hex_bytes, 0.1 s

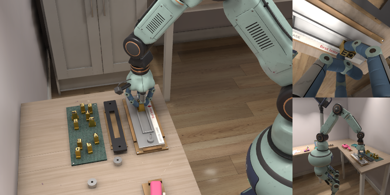R -19 865 970, 2 100 2, -19 -2 98, 25, tips 0 29 102, 15 7 146, -15 7 146. Base. Camera 922, 0 65 76, 100 0 0

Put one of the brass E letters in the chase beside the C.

800800800800800800EE88008008008398138107C880F80D800800800
